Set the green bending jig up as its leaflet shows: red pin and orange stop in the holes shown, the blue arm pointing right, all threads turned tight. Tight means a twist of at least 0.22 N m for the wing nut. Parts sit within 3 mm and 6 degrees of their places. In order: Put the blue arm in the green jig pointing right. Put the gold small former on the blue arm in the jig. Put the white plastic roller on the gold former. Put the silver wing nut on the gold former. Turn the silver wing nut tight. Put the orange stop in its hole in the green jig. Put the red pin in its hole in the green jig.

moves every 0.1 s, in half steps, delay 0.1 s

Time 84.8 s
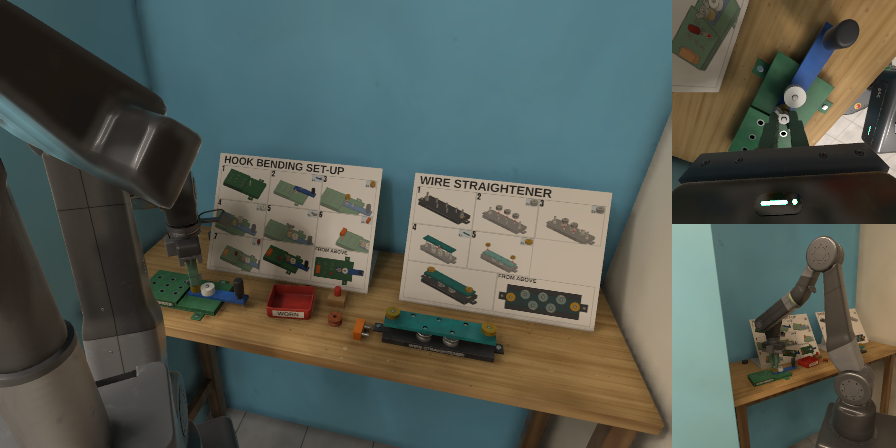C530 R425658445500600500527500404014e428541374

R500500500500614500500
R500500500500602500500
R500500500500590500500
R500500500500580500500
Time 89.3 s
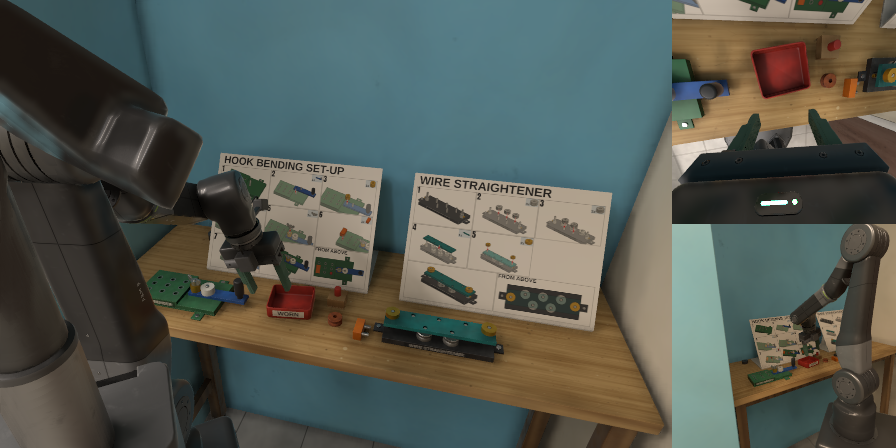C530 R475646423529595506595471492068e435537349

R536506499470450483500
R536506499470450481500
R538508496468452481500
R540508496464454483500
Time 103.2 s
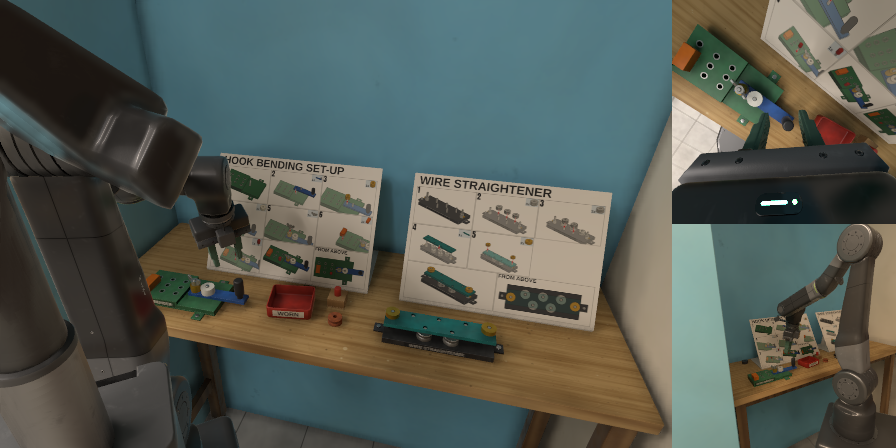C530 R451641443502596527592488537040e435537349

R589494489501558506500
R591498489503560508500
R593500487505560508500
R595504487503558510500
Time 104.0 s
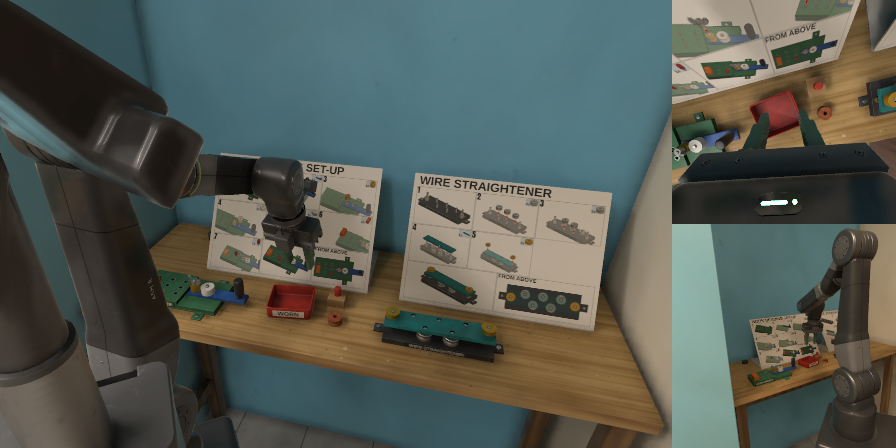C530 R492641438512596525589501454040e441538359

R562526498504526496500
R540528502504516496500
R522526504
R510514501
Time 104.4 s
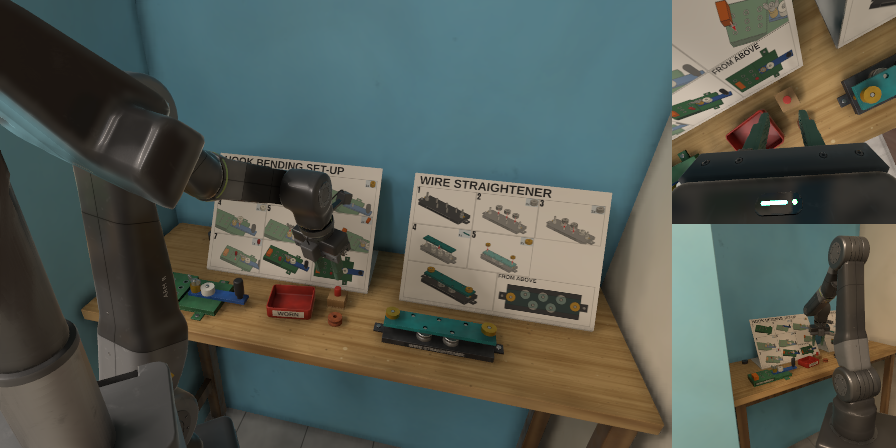C530 R504647438518595525580501439040e445539365

R502504500
hold
hold
hold
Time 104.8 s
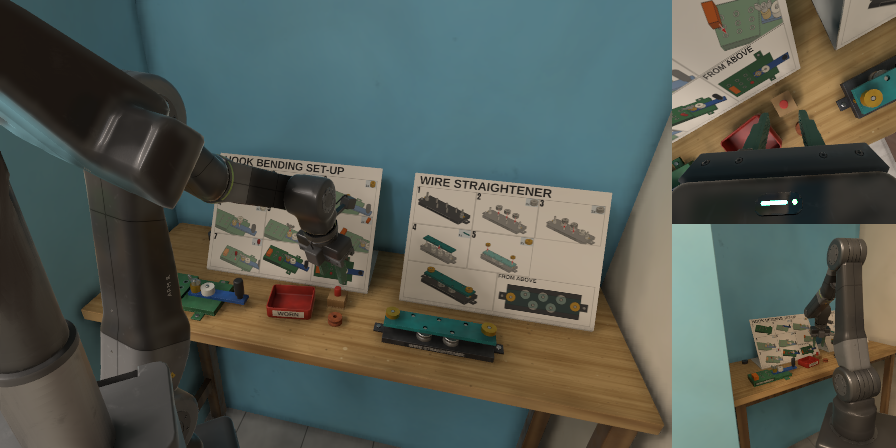C530 R505648438518595525580501439040e445539366

hold
hold
R496498500
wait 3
R502516502
R507532505500500498500
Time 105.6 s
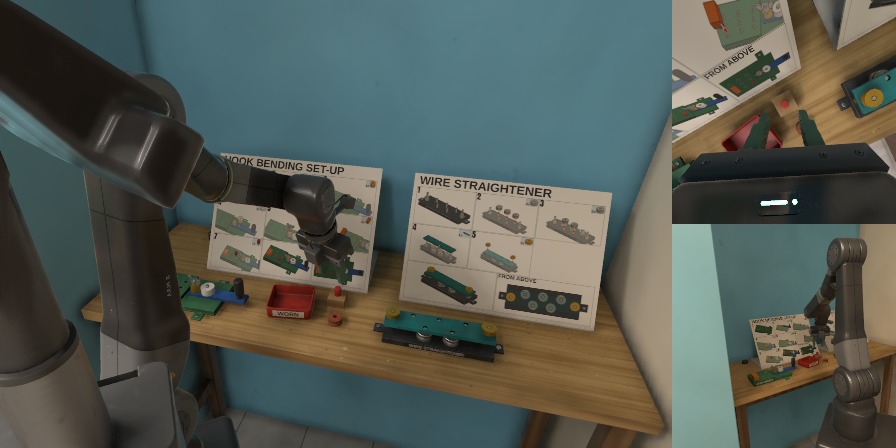C530 R505649439518595525580501439040e446539367

R507540509
R507540509
R507536507
R505528506
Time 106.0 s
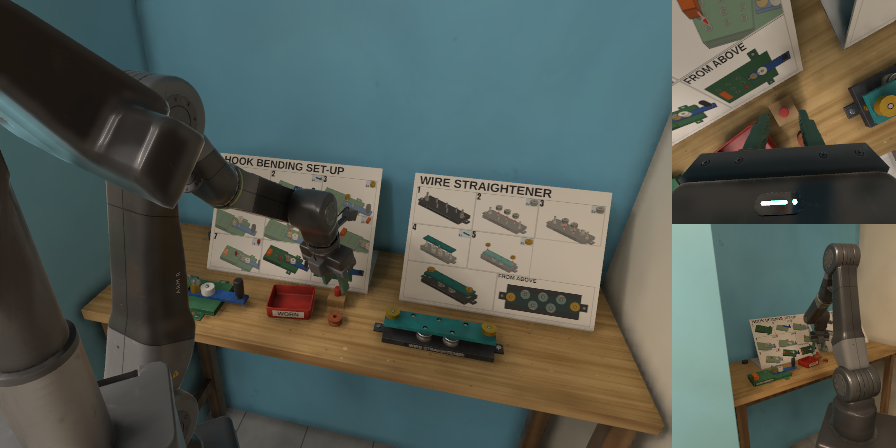C530 R507658441519595525580500439040e450542374

R502520504
R502514502
R500508500
hold
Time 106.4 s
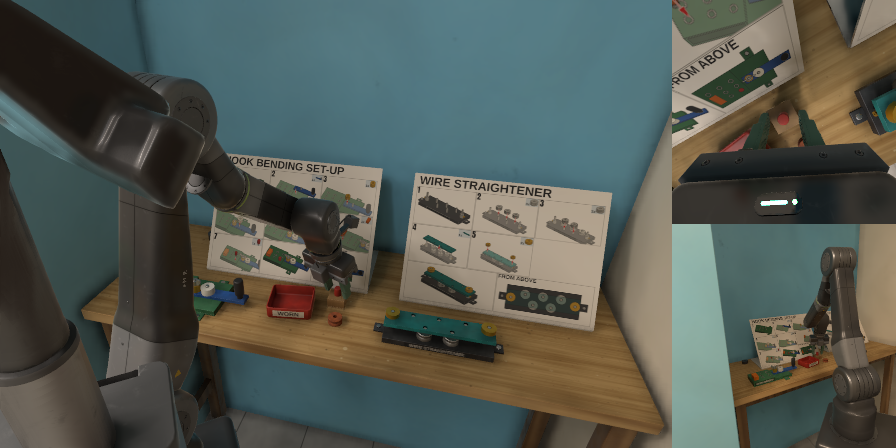C530 R508662442519595525580500439040e451543377

hold
R498498500500500500460
hold
hold
hold
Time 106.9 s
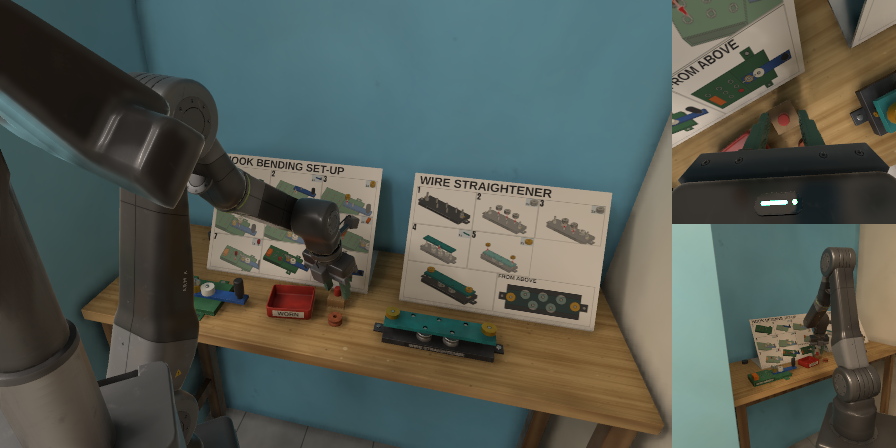C530 R508662442519595525580500439037e451543377

hold
hold
hold
hold
R498474498
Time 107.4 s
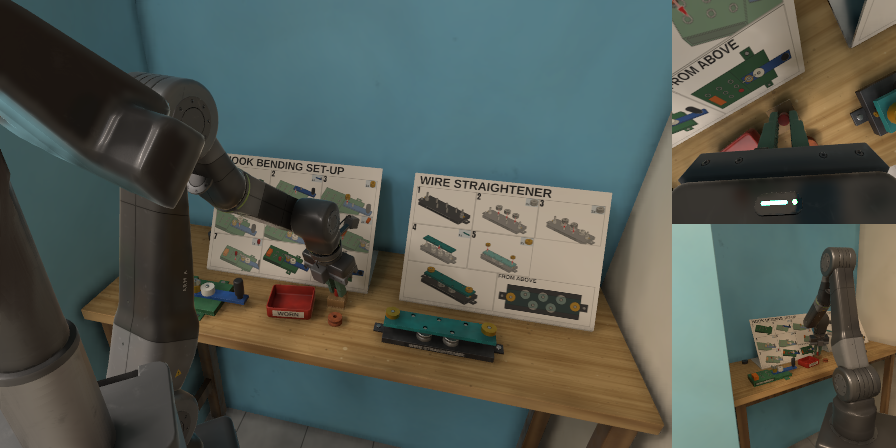C530 R508662442519595525580500439015e451543377

R494446499
R472430497498496500500
R446428499498490500500
R420440500498484500500
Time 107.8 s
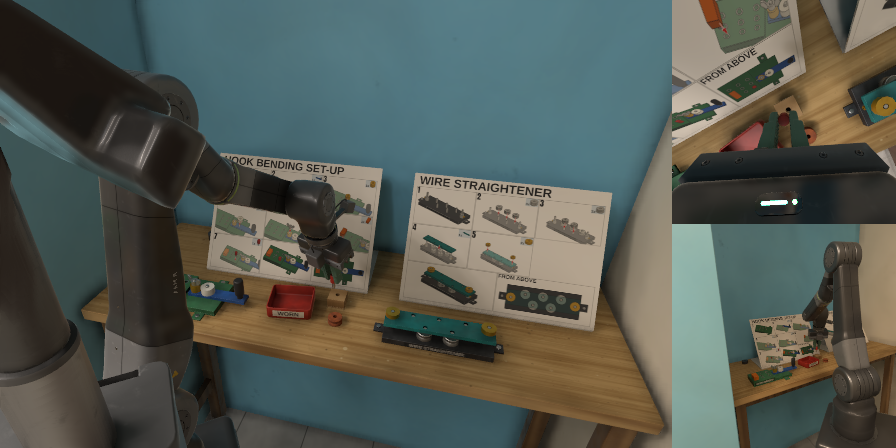C530 R502648442518595525582499442015e445539367

R401458499498478502500
R394476500498474502500
R391486498496472502500
R391492498496470500500
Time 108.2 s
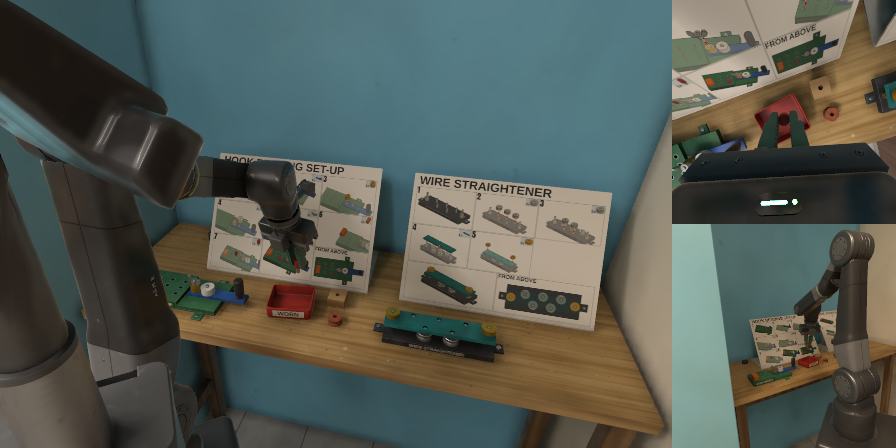C530 R479642442513596526591499458015e437537356

R389496499498466500500
R390500501500466502500
R390502501498466502500
R389504499498466502500
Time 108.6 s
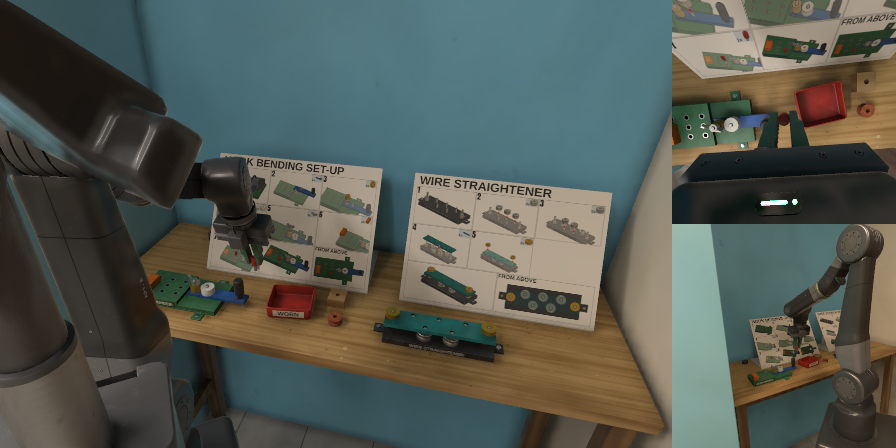C530 R455641442507596527598498482015e435537349

R389508499500466502500
R390510501500468502500
R392516500502470504500
R398526500502472504500
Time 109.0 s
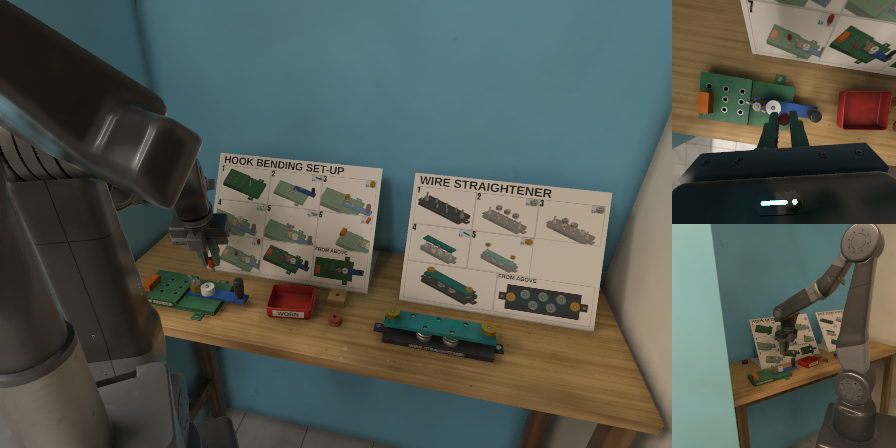C530 R432643442500596528600498506015e435537348

R407534499504476504500
R426542501504480504500
R446546501502486502500
R470542501
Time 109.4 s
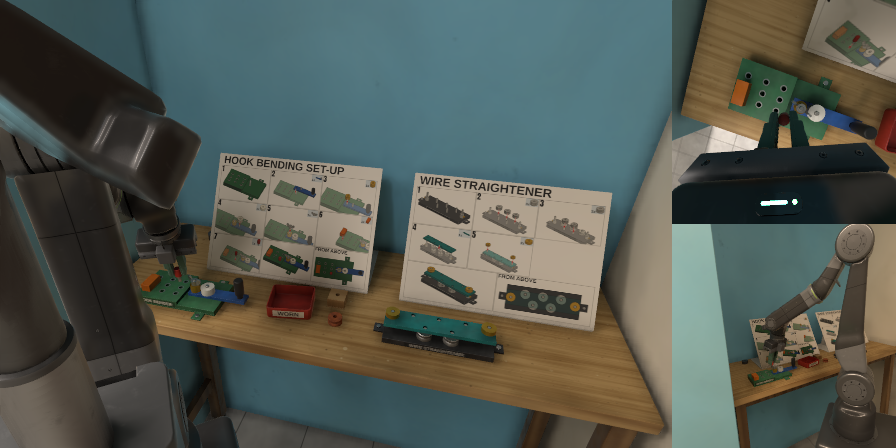C530 R415652442495595530598499521015e432537354

R486534499500498502500
R494518499
hold
hold
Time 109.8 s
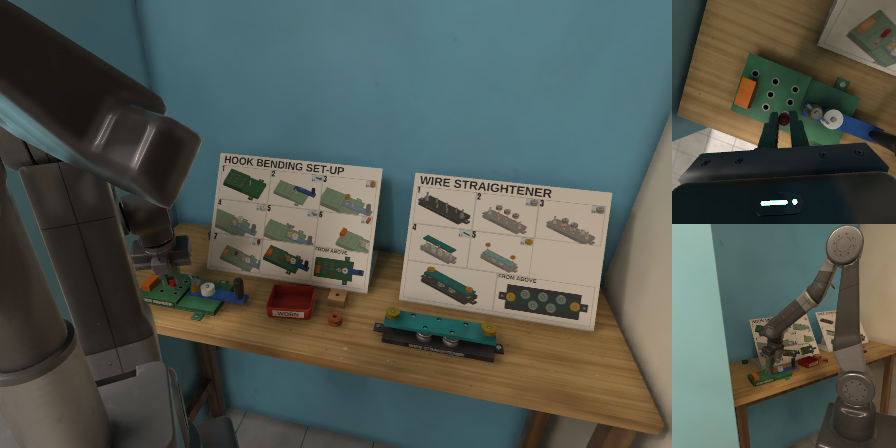C530 R413656442494595530598500522015e430538358

hold
hold
hold
R502500500
hold
R502500500
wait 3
R500504500
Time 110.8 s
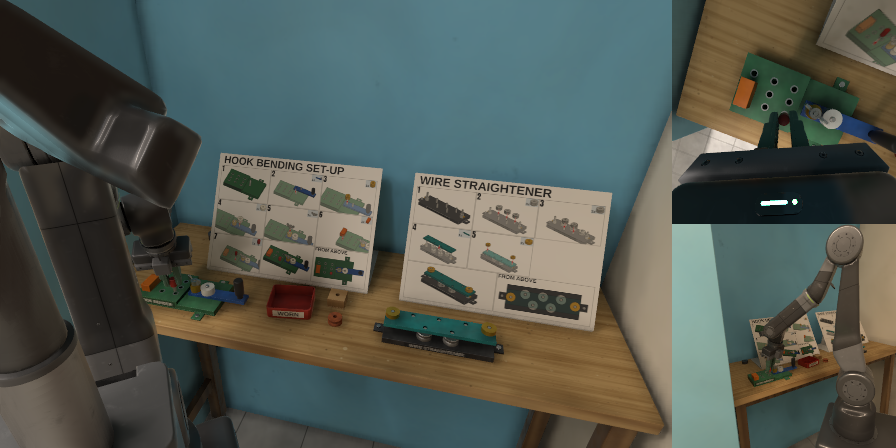C530 R414657442494595530598500522015e430538358

R498510500500498500500
R498512500
R500510500
R500508500
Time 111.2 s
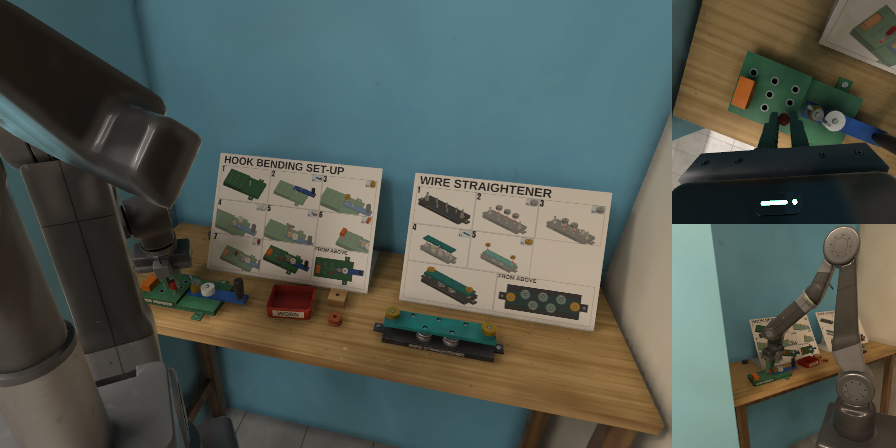C530 R413659442493595530597500523015e429538360

R500510500
R500510500
R500510498
R500510498
